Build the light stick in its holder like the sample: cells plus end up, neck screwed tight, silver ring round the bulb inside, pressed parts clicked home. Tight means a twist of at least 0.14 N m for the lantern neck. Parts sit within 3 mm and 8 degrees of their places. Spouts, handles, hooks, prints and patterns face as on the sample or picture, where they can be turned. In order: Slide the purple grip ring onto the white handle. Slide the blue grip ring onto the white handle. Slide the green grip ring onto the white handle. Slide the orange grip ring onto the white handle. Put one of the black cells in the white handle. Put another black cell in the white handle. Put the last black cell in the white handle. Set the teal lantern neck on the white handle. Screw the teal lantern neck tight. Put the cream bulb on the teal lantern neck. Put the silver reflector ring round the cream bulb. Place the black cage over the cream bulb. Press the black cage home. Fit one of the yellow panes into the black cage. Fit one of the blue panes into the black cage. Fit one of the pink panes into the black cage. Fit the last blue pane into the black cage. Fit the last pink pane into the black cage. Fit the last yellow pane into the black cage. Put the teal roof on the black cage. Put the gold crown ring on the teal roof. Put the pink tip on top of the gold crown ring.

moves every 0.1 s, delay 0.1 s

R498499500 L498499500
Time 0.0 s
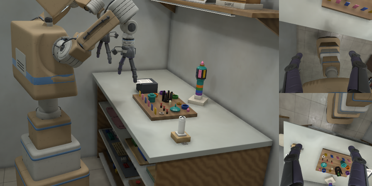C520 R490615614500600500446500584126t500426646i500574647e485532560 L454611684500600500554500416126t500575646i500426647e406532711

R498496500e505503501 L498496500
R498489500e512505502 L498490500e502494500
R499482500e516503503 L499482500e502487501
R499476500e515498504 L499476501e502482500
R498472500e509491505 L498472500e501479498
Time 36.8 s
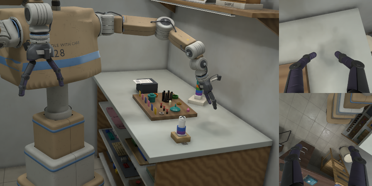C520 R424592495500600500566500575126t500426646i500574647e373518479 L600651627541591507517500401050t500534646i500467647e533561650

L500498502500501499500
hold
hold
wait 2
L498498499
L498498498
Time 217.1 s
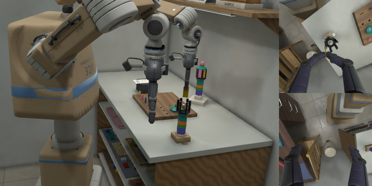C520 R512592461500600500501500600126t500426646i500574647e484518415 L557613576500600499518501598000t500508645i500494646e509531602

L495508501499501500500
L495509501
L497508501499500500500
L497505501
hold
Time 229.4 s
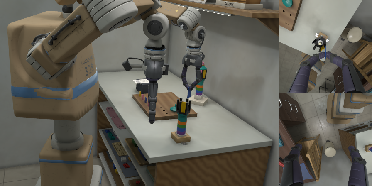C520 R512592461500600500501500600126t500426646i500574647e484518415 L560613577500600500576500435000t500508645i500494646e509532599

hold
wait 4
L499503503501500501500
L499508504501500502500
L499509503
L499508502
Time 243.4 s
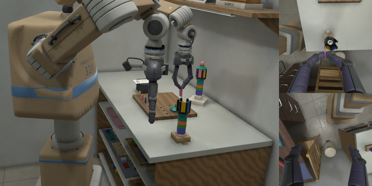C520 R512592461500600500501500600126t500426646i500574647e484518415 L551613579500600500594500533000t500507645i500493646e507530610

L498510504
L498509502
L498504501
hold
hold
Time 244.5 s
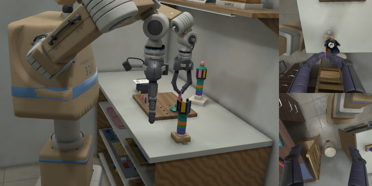C520 R512592461500600500501500600126t500426646i500574647e484518415 L551620580497600499594503534000t500507645i500493646e509534610

hold
hold
hold
L498503501
L498509501
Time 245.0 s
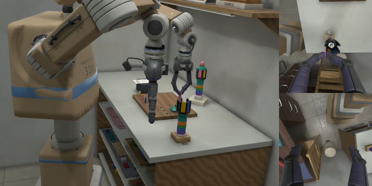C520 R512592461500600500501500600126t500426646i500574647e484518415 L551620580498600499594503534000t500507645i500493646e509534610

L499514501
L499516500
L498516500
L498514501
L498509501
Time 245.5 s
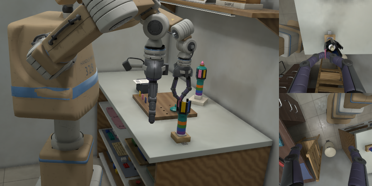C520 R513592461500600500501500600126t500426646i500574647e484518415 L551628580497600499594503534000t500507645i500493646e510539611

L498506501
L499503500
L499500500
hold
hold
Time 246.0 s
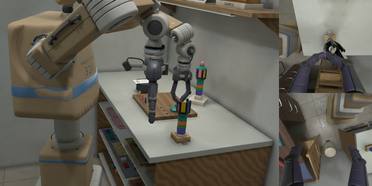C520 R512592461500600500501500600126t500426646i500574647e484518415 L551631580498600499594503534000t500507645i500493646e511541611

Lt500491496i500514493
Lt500497499i500505498
Lt500501500i500499500
Lt500503500i500497500
Lt500505500i500495500
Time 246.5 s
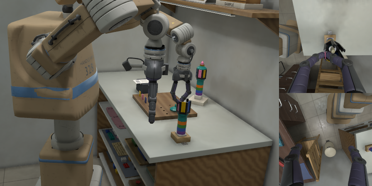C520 R512592461500600500501500600126t500426646i500574647e484518415 L551631580498600499594503534000t500508646i500492646e511541611

hold
Lt500503500
Lt500502500i500498500
hold
Lt500501500
L498497501
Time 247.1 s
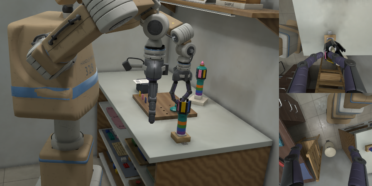C520 R512592461500600500501500600126t500426646i500574647e484518415 L551631580498600499594503534010t500514646i500487646e511541611

L498490501
L498483503
L494479513
L489478525
L485486538
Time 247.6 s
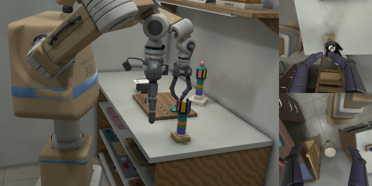C520 R512592461500600500501500600126t500426646i500574647e484518415 L551627581498600499594503534011t500514646i500486646e509537613

L482497547500501500500e483494538
L480506552
L480512550500501500500
L481517550
L482519547
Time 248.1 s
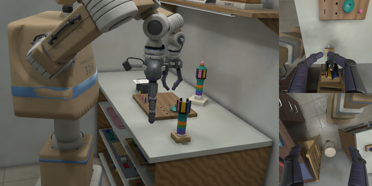C520 R512592461500600500501500600126t500426646i500574647e484518415 L542625607498600499595502533011t500514646i500486646e500536635

L481520547
L482519546501501499500
L482519546
L481520547e478520523
L481520548e478522521
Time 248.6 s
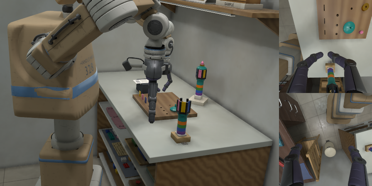C520 R512592461500600500501500600126t500426646i500574647e484518415 L533636633499600499595501531011t500514646i500486646e488543652

L482519547e481519516
L483519545501501499500e482518514
L482520546e483517512
L482519546e487517508
L482519546
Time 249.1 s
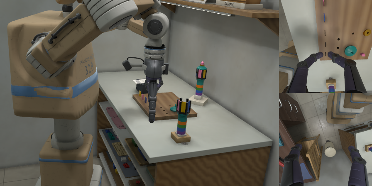C520 R512592461500600500501500600126t500426646i500574647e484518415 L524648660500600499595501531011t500514646i500486646e476553661

L484516542
L486514534501501499500
L490509523
L493505514
L496501506
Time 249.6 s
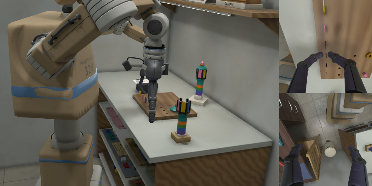C520 R512592461500600500501500600126t500426646i500574647e484518415 L517657681500600499595500530011t500514646i500486646e473560663

L499499501
hold
hold
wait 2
L499497498
L499497497
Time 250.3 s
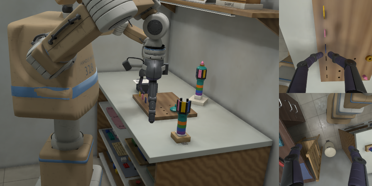C520 R512592461500600500501500600126t500426646i500574647e484518415 L516658683500600499595500530011t500514646i500486646e473560663

hold
L499498498
hold
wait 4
L499504500
L499509501
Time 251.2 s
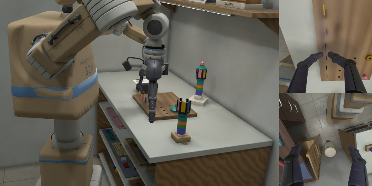C520 R512592461500600500501500600126t500426646i500574647e484518415 L517658682500600499595500530011t500514646i500486646e473560663

L499512500
L500512500
L499511500
L499509499
L499505498
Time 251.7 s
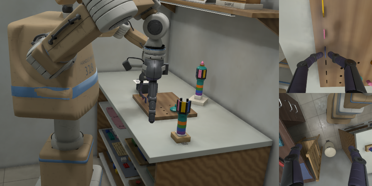C520 R512592461500600500501500600126t500426646i500574647e484518415 L517666683500600499595500530011t500514646i500486646e476564662

L499500499
hold
hold
Lt500496500i500504500
hold
Lt500496500i500504500
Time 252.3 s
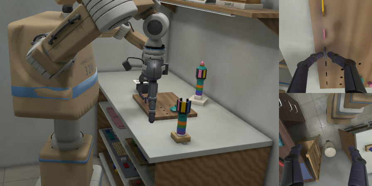C520 R512592461500600500501500600126t500426646i500574647e484518415 L517667683500600499595500530008t500512646i500488646e476565661

Lt500496500i500504500
Lt500496500i500504500
Lt500496500i500505500
Lt500498499i500504498
Lt500494496i500511494
Lt500489494i500518490
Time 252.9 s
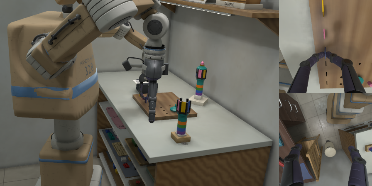C520 R512592461500600500501500600126t500426646i500574647e484518415 L517667683500600499595500530000t500508646i500492647e476565661

hold
L499497499t500489495
L499493499
L499488499
L499484499
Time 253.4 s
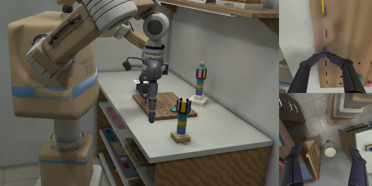C520 R512592461500600500501500600126t500426646i500574647e484518415 L517665683500600500595500530000t500507645i500493646e476564662

L499482497
L501479493500501500500
L503477487500503500500
L508475474500507500500
L513475463500510500500
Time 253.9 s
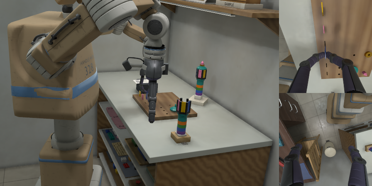C520 R512592461500600500501500600126t500426646i500574647e484518415 L518655679500600500596500527000t500507645i500493646e472559664

L515475458500511501500
L515475456500511501500
L514475457500511500500
L514475458500511500500
L515475457499511500500
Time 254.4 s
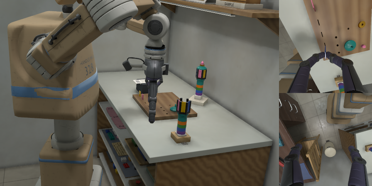C520 R513592461500600500501500600126t500426646i500574647e484518416 L526642656501600500600499506000t500507645i500493646e475553662

L515475457499511501500e523483484
L515475457499511501500e525478480
L515475457500511500500e523476478
L514475458500511500500
L514474457500511500500e522480474
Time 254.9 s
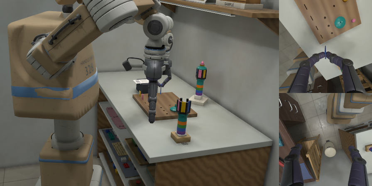C520 R513592461500600500501500600126t500426646i500574647e484518416 L535629633500600500599500485000t500507645i500493646e486543653

L515474457499511500500e522478470
L515475457499511500500e521480468
L515476457500511500500e520481465
L515478456500511500500e519481462
L516485454499515500500e519486459
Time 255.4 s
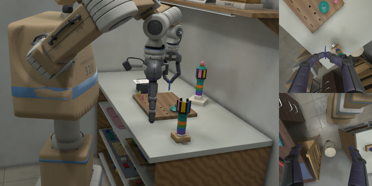C520 R512592461500600500501500600126t500426646i500574647e484518416 L542617612500600500594500467000t500507645i500493646e497532637

L516491455499518500500
L514496460500518500500
L511498467500515499500
L507499477499511499500
L504499486499507500500
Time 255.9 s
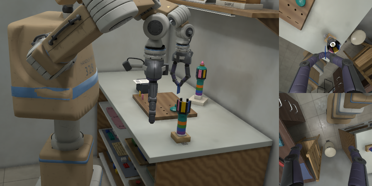C520 R513592461500600500501500600126t500426646i500574647e484518416 L550613587500600500579500438000t500507645i500493646e505528616

L501499494
L499499499500501499500
hold
hold
hold
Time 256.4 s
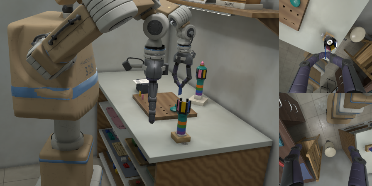C520 R512592461500600500501500600126t500426646i500574647e484518415 L551613585500600500576500435000t500507645i500493646e506528613

L499499500
hold
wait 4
L498499501
L498499503
hold
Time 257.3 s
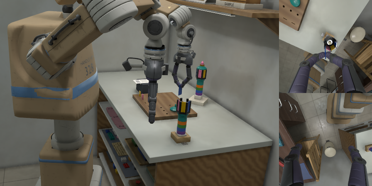C520 R512592461500600500501500600126t500426646i500574647e484518415 L551613585500600500576500435000t500507645i500493646e506528613

hold
hold
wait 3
L499504502500500501500
L500508503
L501509503
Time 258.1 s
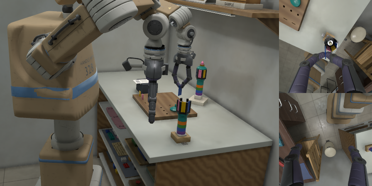C520 R512592461500600500501500600126t500426646i500574647e484518415 L551615586499600500576500435000t500507645i500493646e506529613

L500508502
hold
L498500500
hold
hold
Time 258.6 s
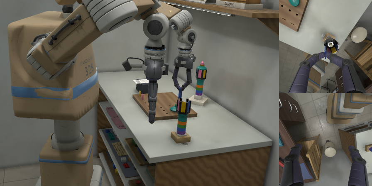C520 R512592461500600500501500600126t500426646i500574647e484518415 L552618586499600500576500435000t500507645i500493646e507531613

L499500501
L499502501
L498504501
L498504500
L498502500
hold
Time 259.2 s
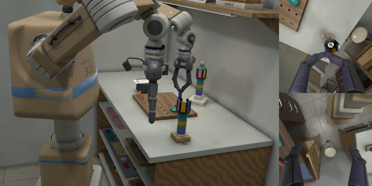C520 R512592461500600500501500600126t500426646i500574647e484518415 L552619586499600500576500435000t500507645i500493646e507532613

hold
L499504500
L499509501
L498513501
L498516501
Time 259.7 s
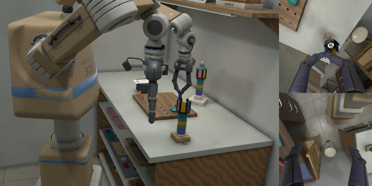C520 R512592461500600500501500600126t500426646i500574647e484518415 L552622586499600500576500435000t500507645i500493646e508533613

L499516500
L499513500500500500500
L498510501
L499506501
L499503500
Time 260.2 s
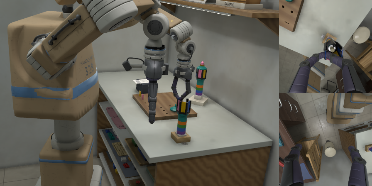C520 R512592461500600500501500600126t500426646i500574647e484518415 L552630586499600500576501435000t500507645i500493646e509538613

hold
hold
L498499501
hold
hold
